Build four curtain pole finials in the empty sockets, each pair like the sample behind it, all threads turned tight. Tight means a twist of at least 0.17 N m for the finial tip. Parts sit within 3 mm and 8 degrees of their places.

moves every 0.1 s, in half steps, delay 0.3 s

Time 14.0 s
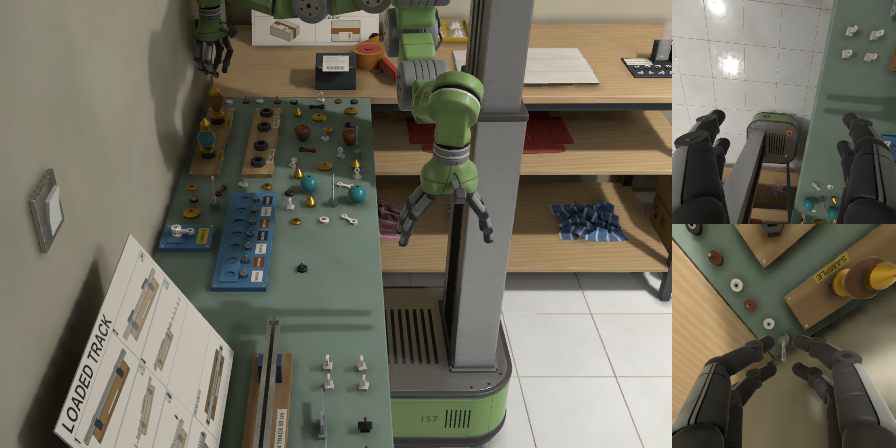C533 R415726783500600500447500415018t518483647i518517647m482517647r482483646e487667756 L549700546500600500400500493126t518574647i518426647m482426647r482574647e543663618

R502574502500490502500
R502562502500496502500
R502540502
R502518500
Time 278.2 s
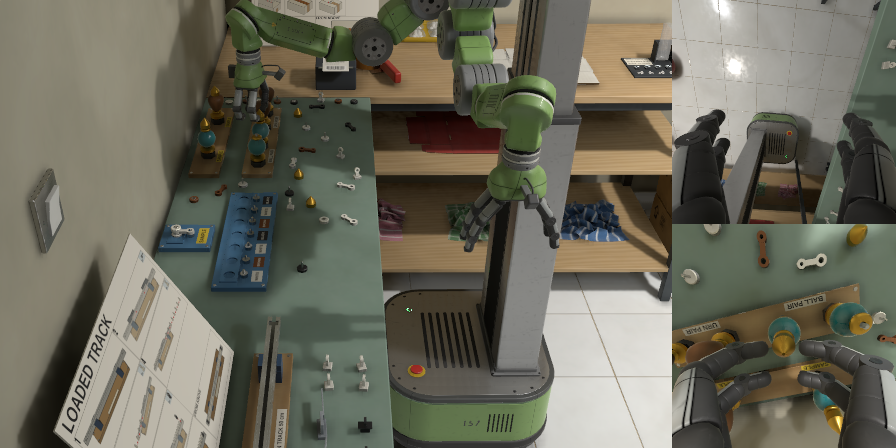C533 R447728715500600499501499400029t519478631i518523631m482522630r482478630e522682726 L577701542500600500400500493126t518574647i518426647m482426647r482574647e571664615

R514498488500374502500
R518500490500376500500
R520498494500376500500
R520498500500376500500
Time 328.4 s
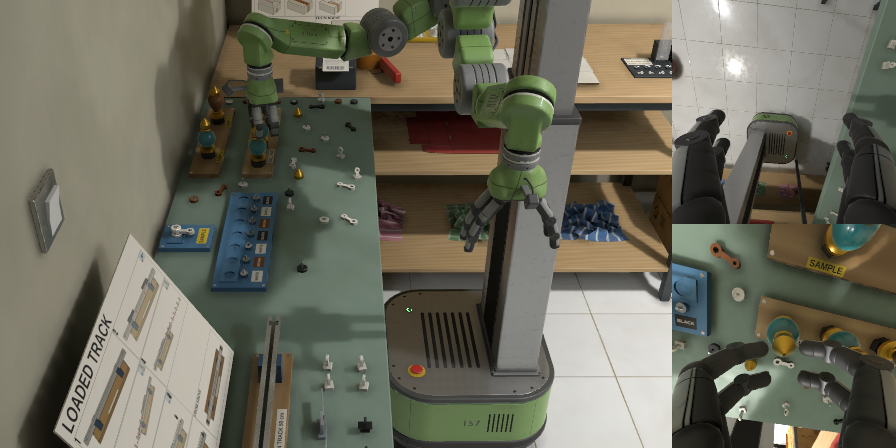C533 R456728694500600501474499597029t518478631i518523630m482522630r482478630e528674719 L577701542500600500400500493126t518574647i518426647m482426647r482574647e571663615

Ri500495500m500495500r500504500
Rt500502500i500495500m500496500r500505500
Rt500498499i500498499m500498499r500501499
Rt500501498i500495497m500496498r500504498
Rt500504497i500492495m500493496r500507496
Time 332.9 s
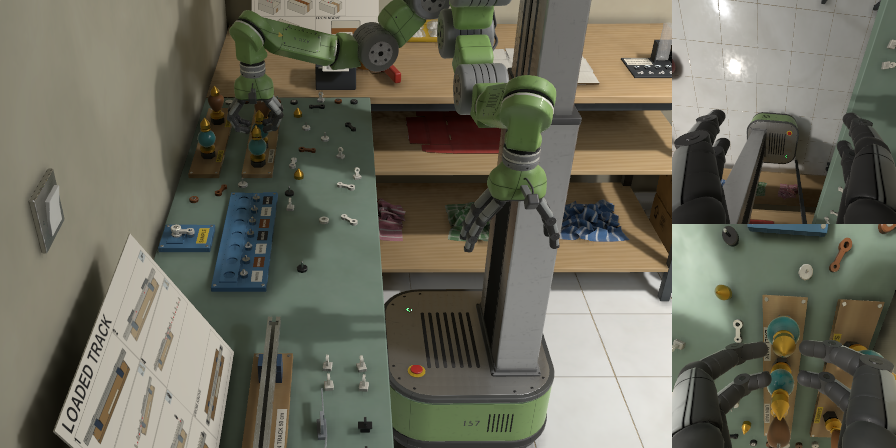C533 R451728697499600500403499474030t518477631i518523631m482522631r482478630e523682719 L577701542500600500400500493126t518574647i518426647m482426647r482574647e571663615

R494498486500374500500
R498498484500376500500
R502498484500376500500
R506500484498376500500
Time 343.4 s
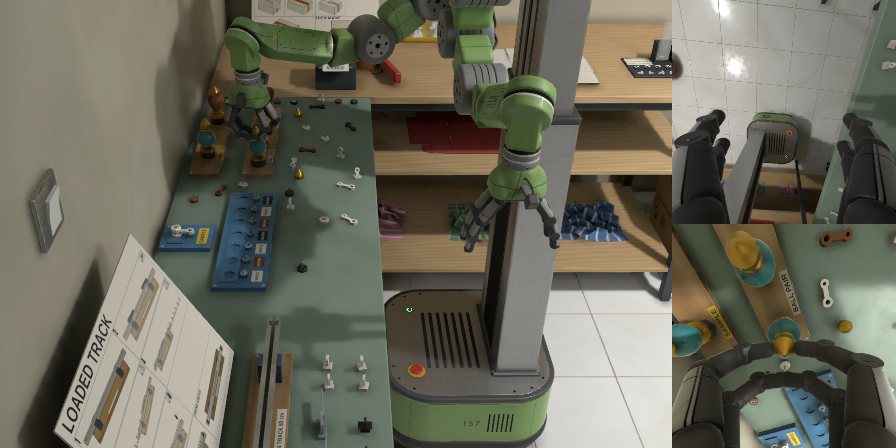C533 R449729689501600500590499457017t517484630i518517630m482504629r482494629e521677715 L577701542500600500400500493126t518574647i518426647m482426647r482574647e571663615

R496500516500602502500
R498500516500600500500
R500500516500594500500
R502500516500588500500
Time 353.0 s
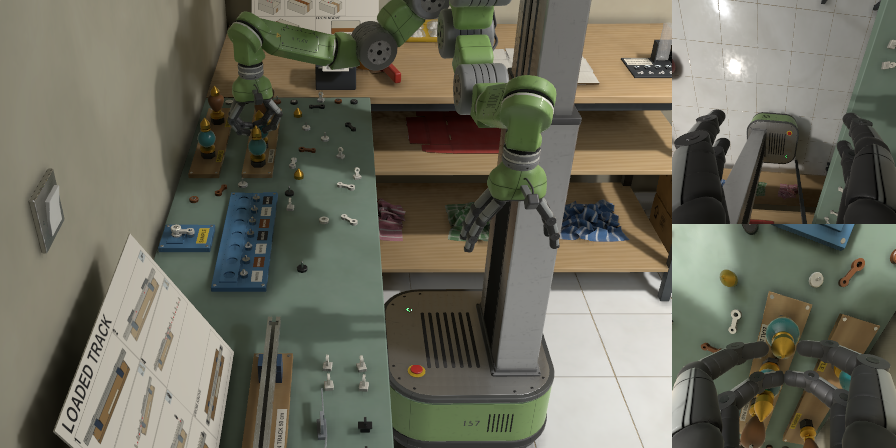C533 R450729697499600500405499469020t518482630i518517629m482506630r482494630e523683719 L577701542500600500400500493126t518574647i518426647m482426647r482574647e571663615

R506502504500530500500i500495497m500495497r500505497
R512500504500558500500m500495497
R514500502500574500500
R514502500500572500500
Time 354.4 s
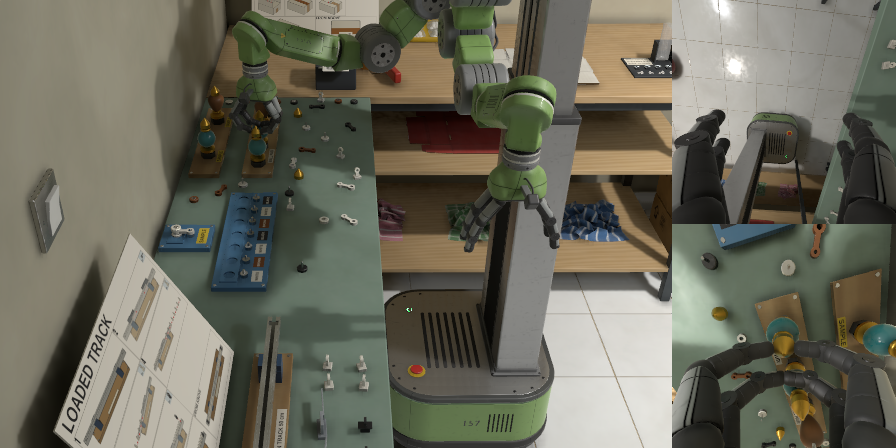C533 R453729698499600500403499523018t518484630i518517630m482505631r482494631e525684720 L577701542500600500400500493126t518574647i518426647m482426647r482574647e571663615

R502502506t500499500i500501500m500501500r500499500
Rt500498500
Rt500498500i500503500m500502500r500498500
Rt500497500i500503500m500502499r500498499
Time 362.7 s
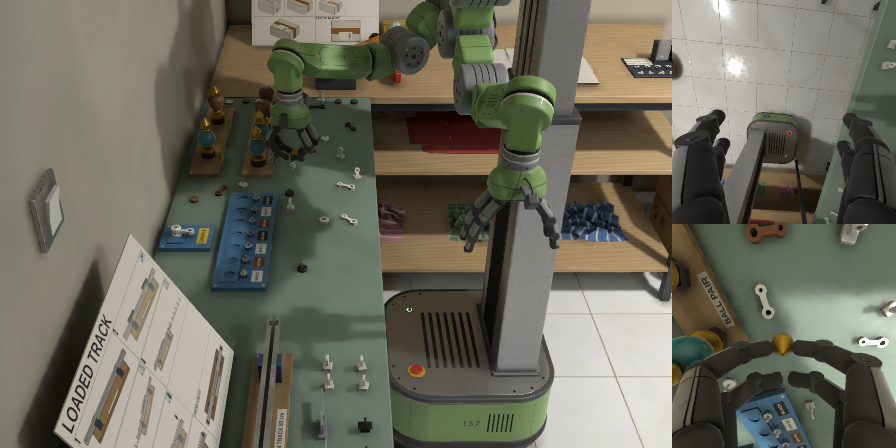C533 R473735686500600500598499478018t519482631i518516631m482512630r482490629e541684720 L577701542500600500400500493126t518574647i518426647m482426647r482574647e571663615

R483468578502426500500t500503499i500495498m500498499r500502499
R483472576502426500500t500504498i500494497
R483474576502428500500m500497499r500503498
R483478576502428500500
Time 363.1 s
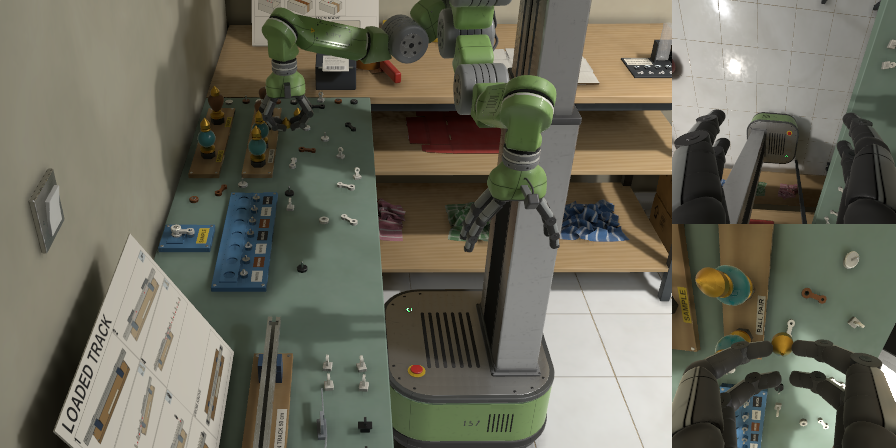C533 R469726702500600500595500530018t519482631i518516631m482513629r482489630e541679724 L577701542500600500400500493126t518574647i518426647m482426647r482574647e571663615

R483484578500428500500
R483490576500428500500
R483496576500426500500t500503498i500495497m500501500r500499500
R483498576502428500500r500499501
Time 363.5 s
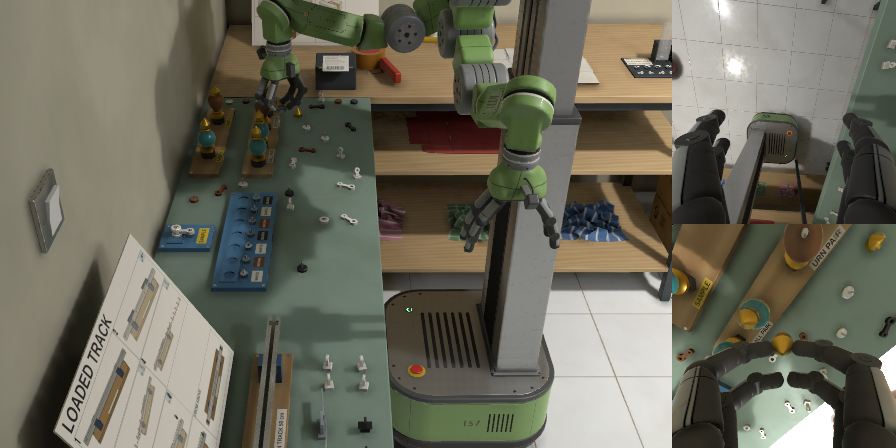C533 R465721717501600500568499573017t519482631i518516631m482510629r482492628e540674729 L577701542500600500400500493126t518574647i518426647m482426647r482574647e571663615

R483498574502430502500t500503499i500496498
R485498570500434502500
R489498554500448500500e492480516 Le500502500
R494500538502464500500i501496498r500499500
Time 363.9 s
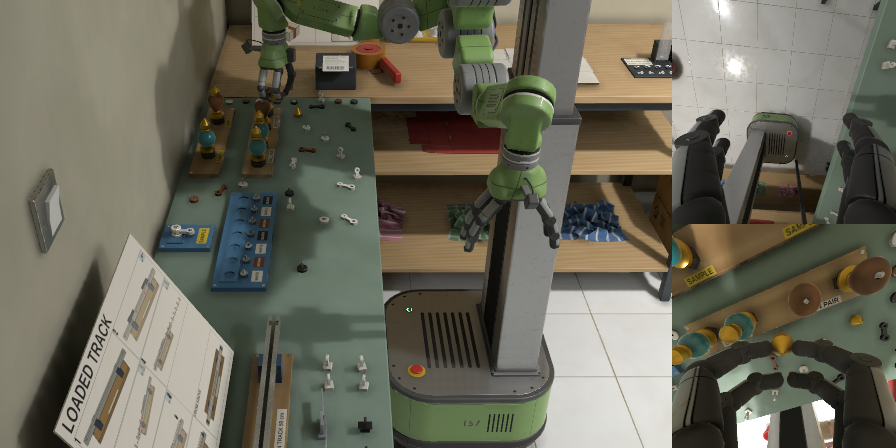C533 R462721733500600501523499597017t519482631i518515631m482511629r482491629e537670733 L577701542500600500400500493126t518574647i518426647m482426647r482574647e571663615

R498498520502480502500i501496498m500501500
Rt500502499m500502501
Ri501497499
Ri501497498
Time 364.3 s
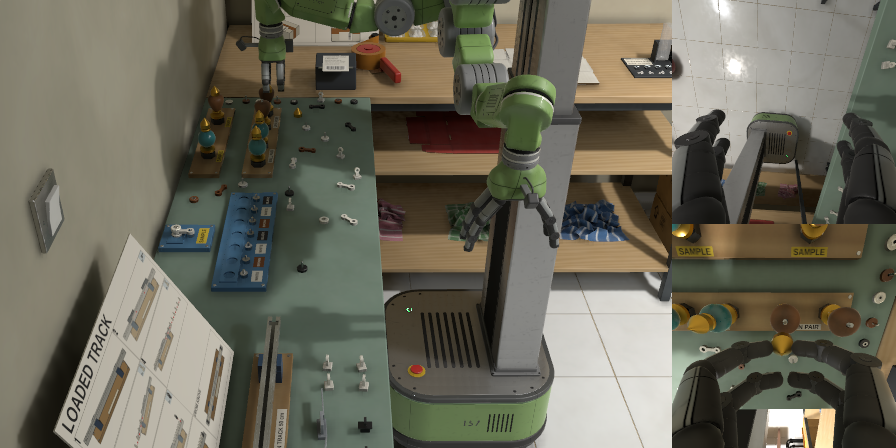C533 R460721742500600501494499600017t519482631i518516631m482511629r482491629e536667735 L577701542500600500400500493126t518574647i518426647m482426647r482574647e571664615

Rt500503498i501496498m500499500
Rt500504498i501494498m500498500r500502500
R496502500500506500500i501494497m500497499
R488506500500514500500t500505498i501493497
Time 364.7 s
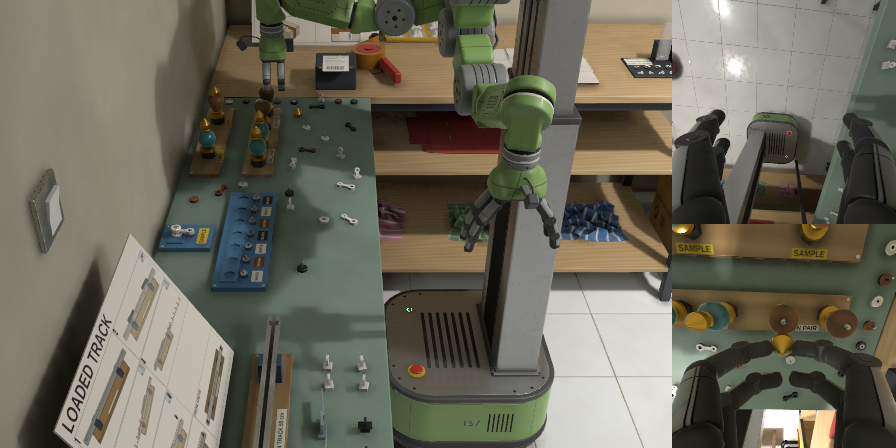C533 R460721742500600501494499600017t519482631i518516631m482513630r482490629e536667735 L577701542500600500400500493126t518574647i518426647m482426647r482574647e571664615

R482512498498518500500t500504498i501494497
R484518498498518500500i501495497m500501500
R488518500500512500500t500503499i501495498m500501501r500499501
R496516500i501496498m500502501
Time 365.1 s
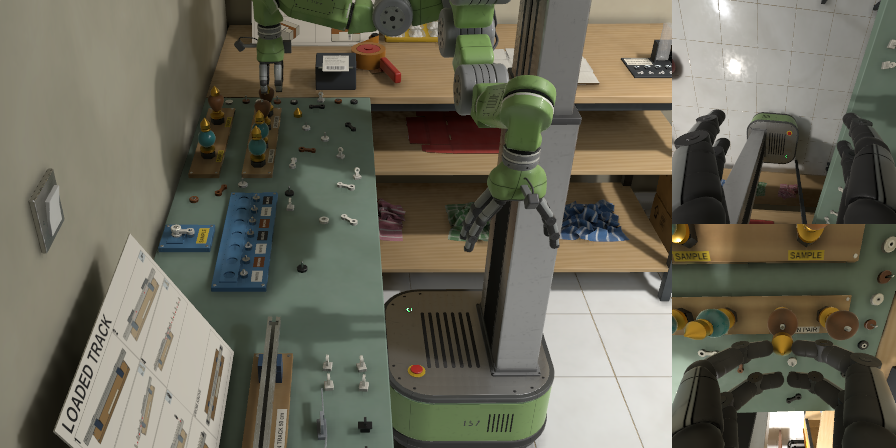C533 R458722741500600501500499600017t519482631i518516631m482510629r482492629e535667735 L577701542500600500400500493126t518574647i518426647m482426647r482574647e571664615

R502512500i501496499r500498501
R504514502500500502500i501497499
R502510502t500502499i501497499
hold
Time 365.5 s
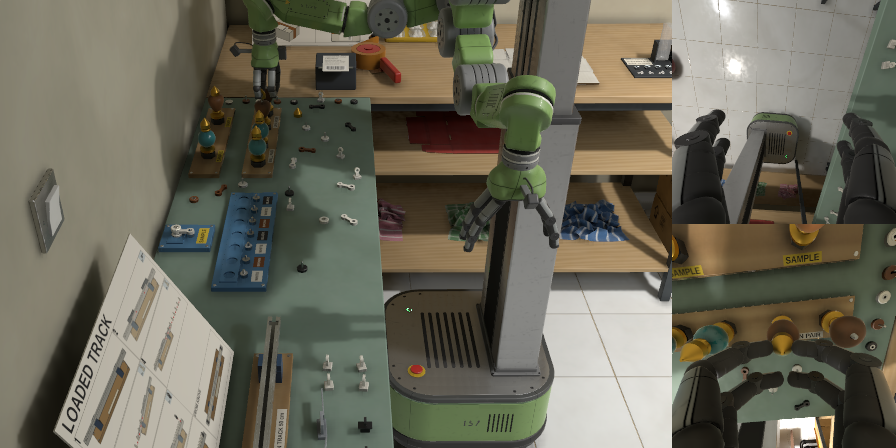C533 R456726741501600501507499600017t519482631i518516631m482511630r482491630e532669735 L577701542500600500400500493126t518574647i518426647m482426647r482574647e571664615

Rr500499500
hold
hold
R502502492500550500500i501496498
R500502484500600500500t500503499i501495498r500501500
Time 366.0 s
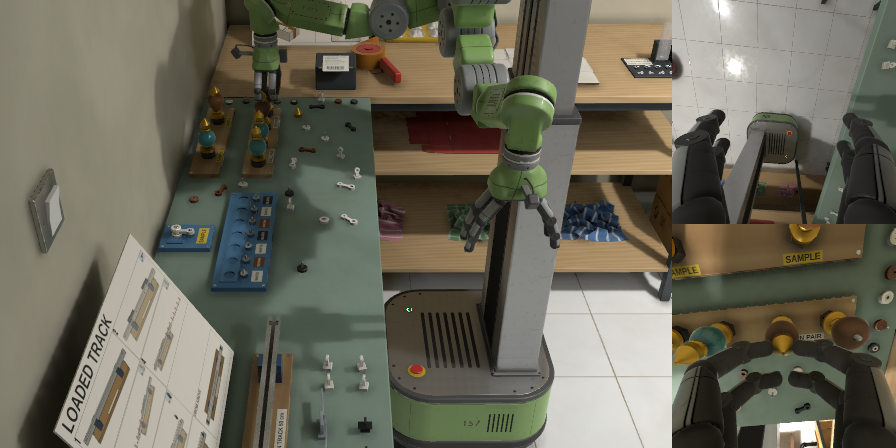C533 R456727741500600501507499600017t519483631i518516631m482512630r482490630e532670735 L577701542500600500400500493126t518574647i518426647m482426647r482574647e571664615

R496502480498622500500i501495498
R492502484498626500500i501495498m500499500
R488502488498626498500i501495498r500501499
R486502492498626498500i501495498
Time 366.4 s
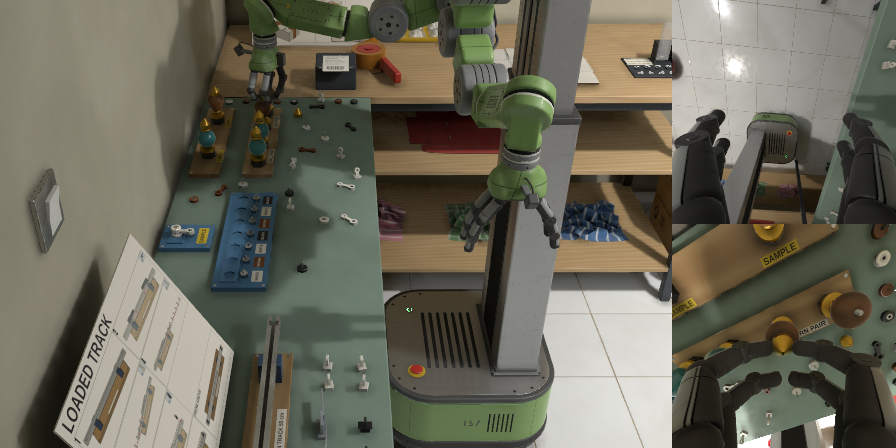C533 R455727738500600501559499581017t519483631i518516631m482512630r482490630e532672735 L577701542500600500400500493126t518574647i518426647m482426647r482574647e571664615

R484502496500626500500i501496498m500501500
R484502500500624500500
R484502506500624500500t500502499i501496499r500499501
R484502510498626500500i501496499
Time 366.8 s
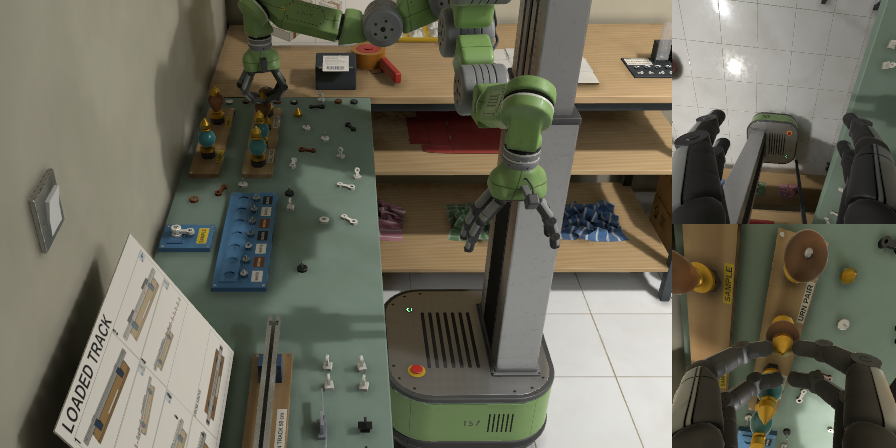C533 R452727736501600500599499515017t519483631i518516631m482511630r482491629e529674734 L577701542500600500400500493126t518574647i518426647m482426647r482574647e571664615

R486502512498626500500t500503499i501495498m500499500r500501500
R490500516500624500500i501495498
R494500520500624500500i501495498
R498502522500624500500i501495498
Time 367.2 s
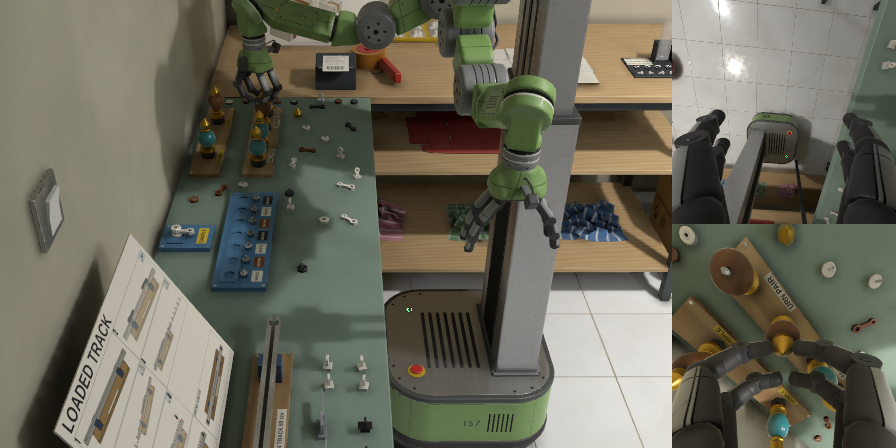C533 R448727737501600499565499424017t519483631i518516631m482512630r482490630e524676735 L577701542500600500400500493126t518574647i518426647m482426647r482574647e571664615

R502500520500626500500i501495498r500499500
R506500520500626502500i501496499m500501500
R510500520500624502500t500502499i501496499
R514502518500624500500i501496499
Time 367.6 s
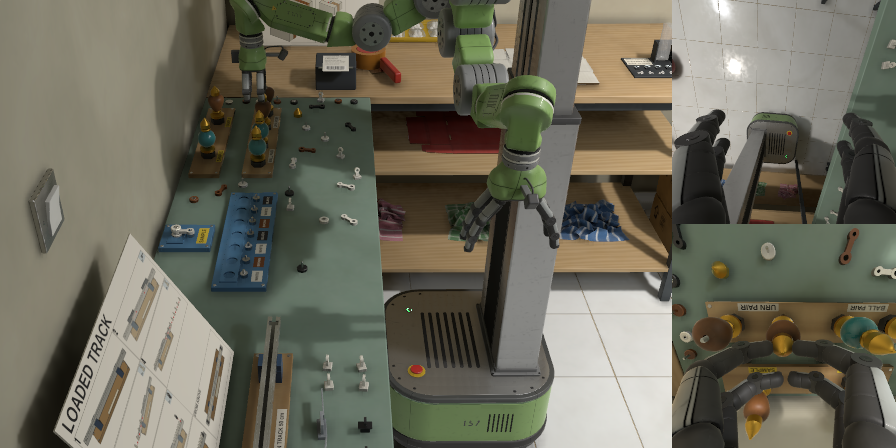C533 R447727741500600499492499400017t519483631i518516631m482511630r482492629e523677736 L577701542500600500400500493126t518574647i518426647m482426647r482574647e571664615

R516502514500624500500i501496499
R518500510500626500500
R520500506500626500500i501496498
R520502502500616500500
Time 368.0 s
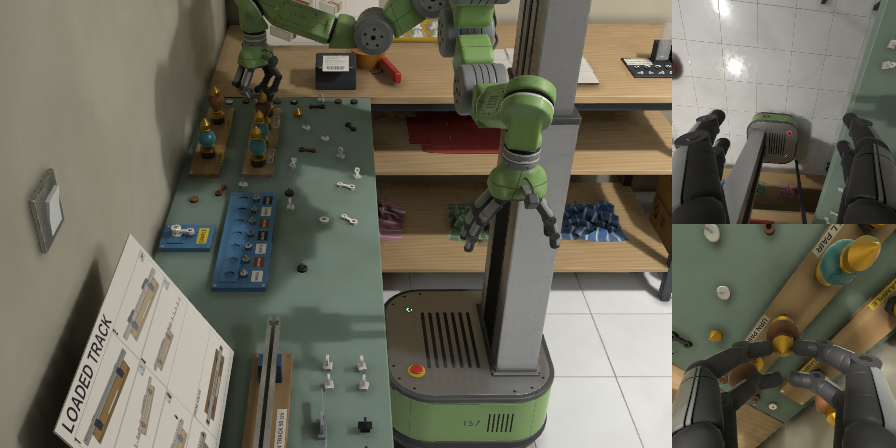C533 R449727745499600500412499453017t519483631i518516631m482512630r482491630e525681737 L577701542500600500400500493126t518574647i518426647m482426647r482574647e571664615

R514502502500574500500t500501500i500499500
R506500500500530500500t500499500i500501500
Ri500502500m500502500r500498500
Rt500497500i500503500m500503500r500497500
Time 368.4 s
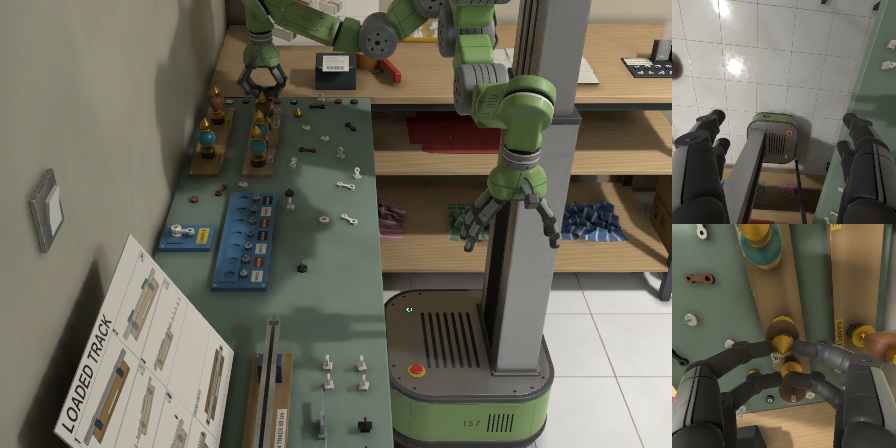C533 R452727745499600500404499527017t519482631i518516631m482512630r482490630e527684737 L577701542500600500400500493126t518574647i518426647m482426647r482574647e571664615

R502500502t500497500i500503500m500504500r500496500
Rt500494500i500506500m500507500r500492500
Rm500508501r500490501
Rt500498500
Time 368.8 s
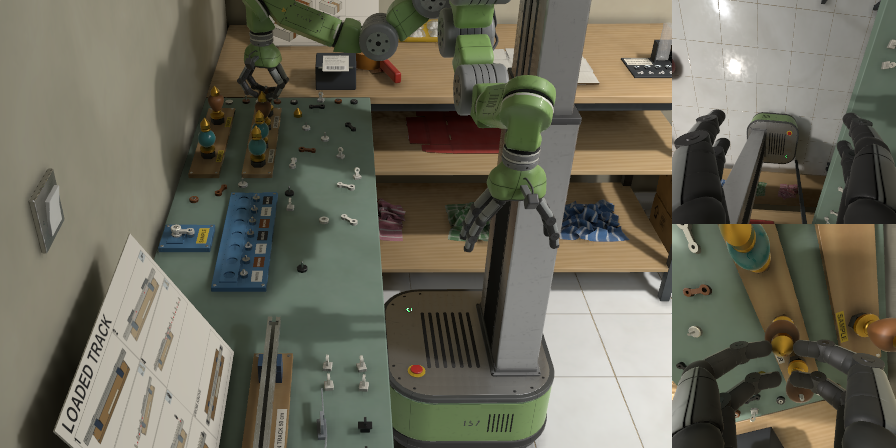C533 R453728745499600500405499530022t519480631i518518631m482514630r482488630e527684737 L577701542500600500400500493126t518574647i518426647m482426647r482574647e571664615

Rt500501500i500501500
hold
hold
R500500502500492500500r500499500
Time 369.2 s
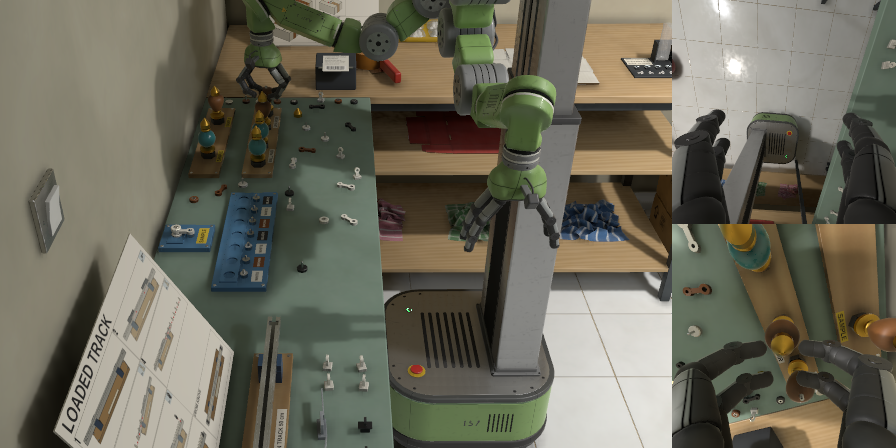C533 R453728745499600500405499530030t519477631i518523631m482522631r482479630e527684737 L577701542500600500400500493126t518574647i518426647m482426647r482574647e571664615

R494500502500450500500
R488498500500404500500
R486498498500380500500
R484500494500376500500
R486500492500376500500
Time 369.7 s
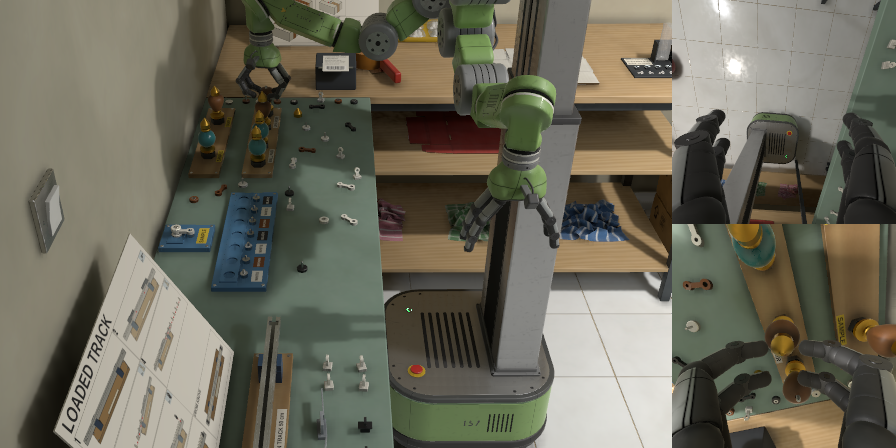C533 R452728745499600500400499507029t519477631i518523631m482522631r482478630e526683737 L577700542500600500400500493126t518574647i518426647m482426647r482574647e571664615

R488498488498376500500
R492498486498374500500
R496498484500374500500
R500500482500376502500
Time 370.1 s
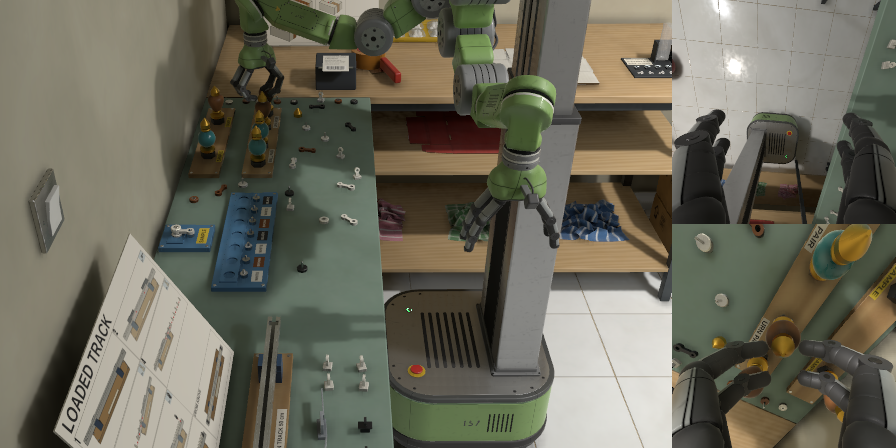C533 R448728744500600500432500427029t519477631i518523631m482522631r482478631e523680737 L577701542500600500400500493126t518574647i518426647m482426647r482574647e571664615

R504500482500376502500
R508498484500376500500
R512498484500376500500
R514498488500376500500
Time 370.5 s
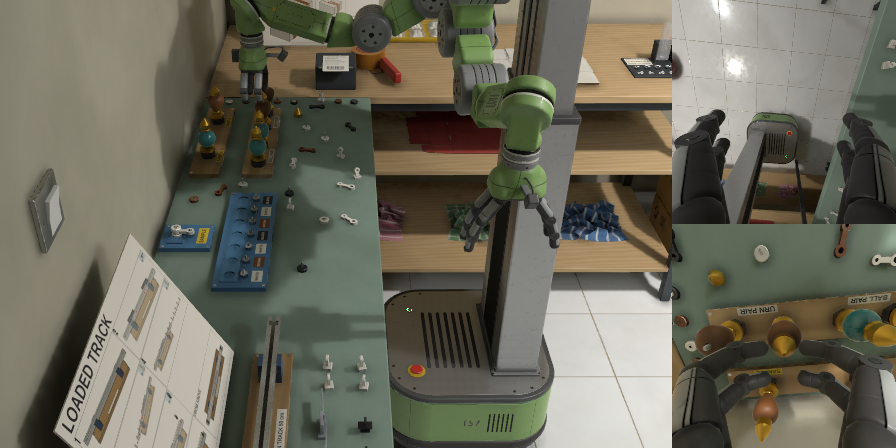C533 R447728740500600499515499401029t519477631i518523631m482522631r482478631e523678736 L577701542500600500400500493126t518574647i518426647m482426647r482574647e571664615

R518500490500376500500
R518500494500374500500
R520500498500376500500
R520500504500376500500
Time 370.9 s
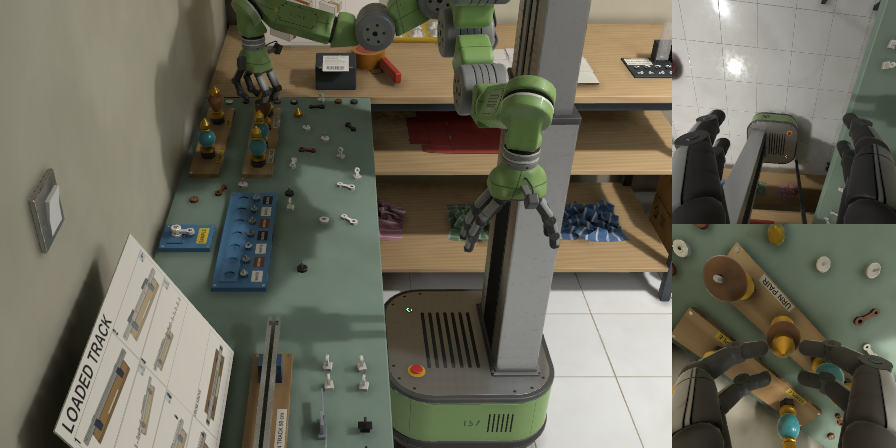C533 R449728737501600500587499450029t519477631i518523631m482522631r482478631e526676734 L577701542500600500400500493126t518574647i518426647m482426647r482574647e571664615

R520498508500376500500
R518498512500376500500
R516500514500376500500
R512500516500374500500
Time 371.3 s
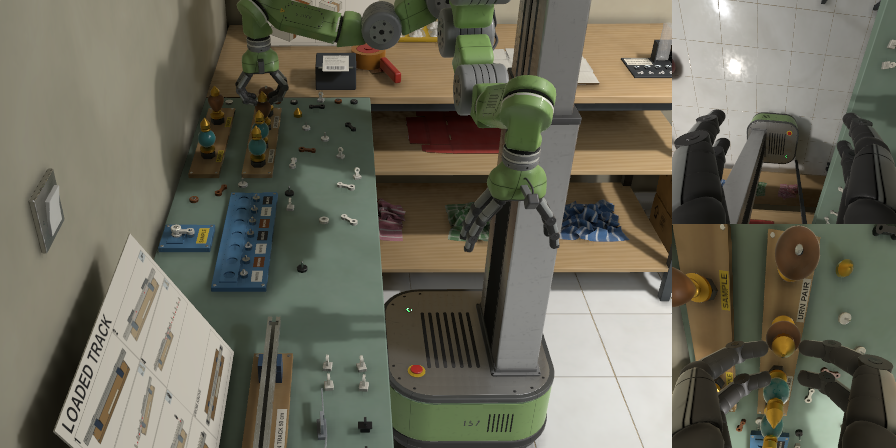C533 R453728737501600501593499537029t519477631i518523631m482522631r482478631e530675734 L577701542500600500400500493126t518574647i518426647m482426647r482574647e571664615

R508500518500384500500
R504500512500426500500
R502500506500470500500
R502498502
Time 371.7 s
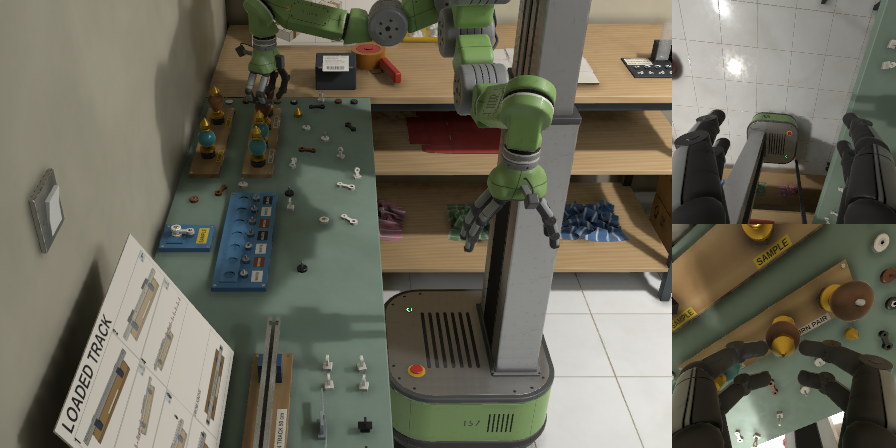C533 R456728739500600501529499596029t519477631i518523631m482522631r482478631e533672735 L577701542500600500400500493126t518574647i518426647m482426647r482574647e571664615

Re498484502
hold
hold
Rt500503500i500497500m500497500r500503500
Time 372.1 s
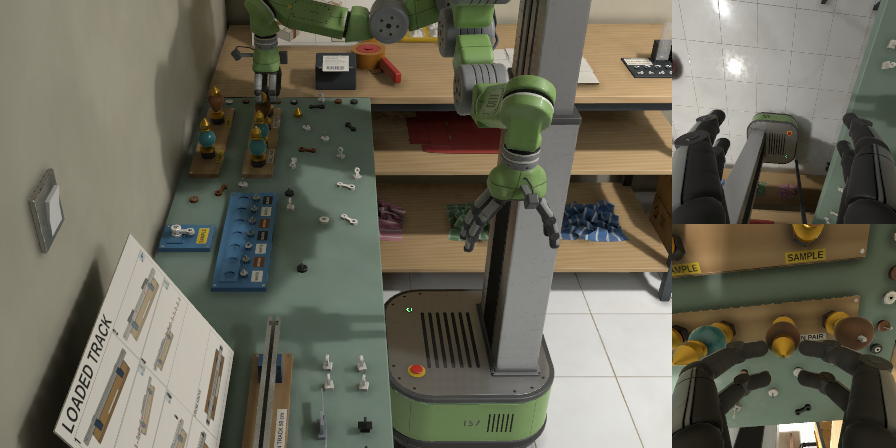C533 R456728740500600501507499600029t519477631i518523631m482522631r482478631e533671735 L577701542500600500400500493126t518574647i518426647m482426647r482574647e571664615

Rt500505500i500495500m500495500r500505500
Ri500495500
Rt500504500i500494500m500495500r500505500
Rt500498500i500498500m500498500r500502500
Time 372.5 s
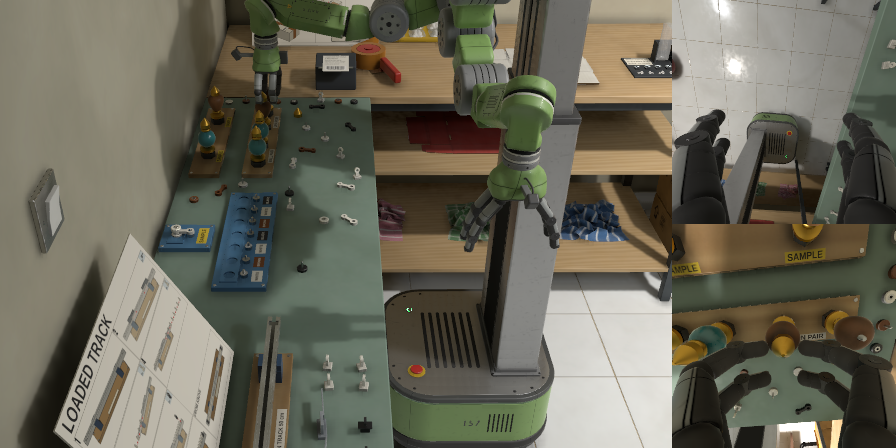C533 R456728740500600501507499600027t519479631i518522631m482521631r482479630e533671735 L577701542500600500400500493126t518574647i518426647m482426647r482574647e571664615

Rt500500498i500496497m500497498r500503498
R502500500500508500500t500501498i500495497m500496498r500503498
R500500494500550500500t500504498i500494497m500495498r500505498
R496498486500596500500
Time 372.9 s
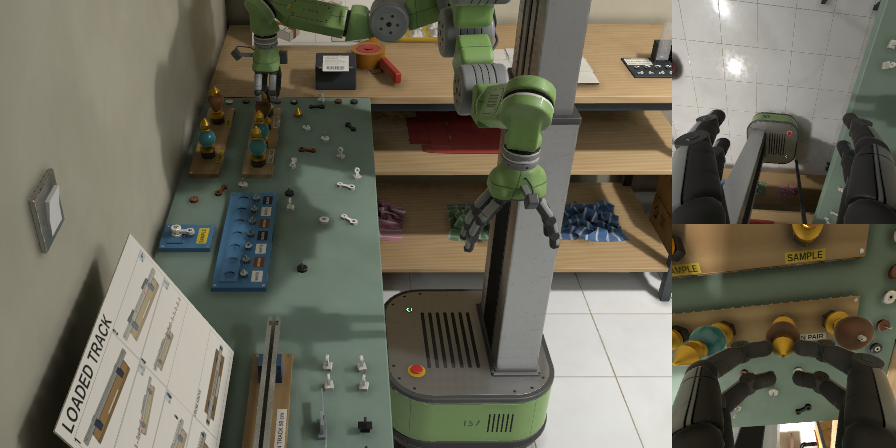C533 R456728740500600501507499600021t519481631i518518631m482516631r482484630e533671735 L577701542500600500400500493126t518574647i518426647m482426647r482574647e571664615

R492500484500620500500
R490500486500624500500t500504499i500494498m500498499r500503499
R488500490498626500500t500505499i500492498m500497499r500503499
R486500494498626500500i500491497m500496499r500504499
